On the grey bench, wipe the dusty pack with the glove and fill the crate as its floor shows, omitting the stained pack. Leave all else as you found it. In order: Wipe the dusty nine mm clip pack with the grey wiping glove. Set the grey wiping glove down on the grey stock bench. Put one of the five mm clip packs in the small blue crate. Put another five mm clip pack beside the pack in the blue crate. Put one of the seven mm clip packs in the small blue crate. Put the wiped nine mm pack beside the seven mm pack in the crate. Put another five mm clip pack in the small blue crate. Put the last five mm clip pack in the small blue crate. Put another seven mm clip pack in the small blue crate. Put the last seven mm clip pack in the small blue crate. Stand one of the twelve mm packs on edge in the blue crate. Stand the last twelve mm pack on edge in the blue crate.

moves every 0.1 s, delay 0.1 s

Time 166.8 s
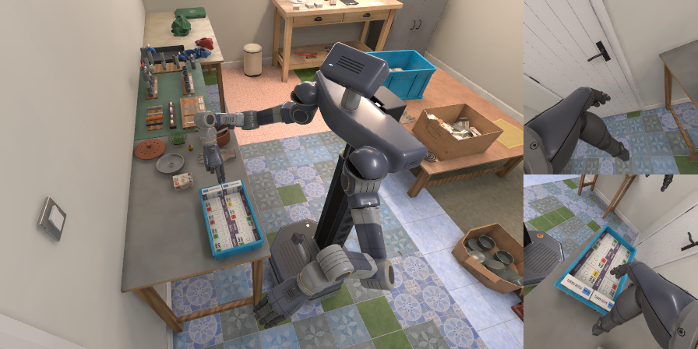C548 R452719455495599515532515406096t515488623i524606624m506606625r490540566l478539560e486700523 L509700312485598511585507553096t515512623i521394624m504394625r487393622l472396602e591707335

hold
hold
R501500501
hold
hold
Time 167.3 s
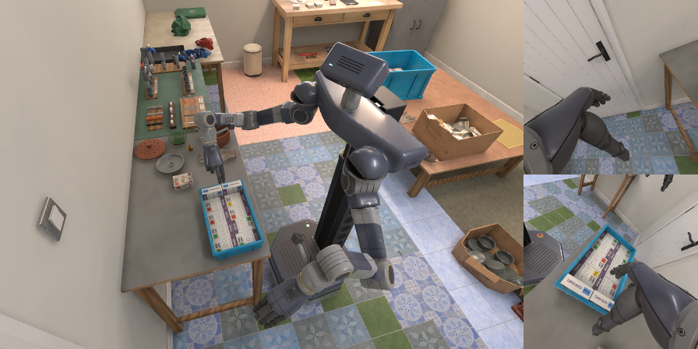C548 R452719455495599515531515406096t515488623i524606624m506606625r490540566l478539560e486700523 L509700312485598511585507553096t515512623i521394624m504394625r487393622l472396602e591707335

R501500501
done
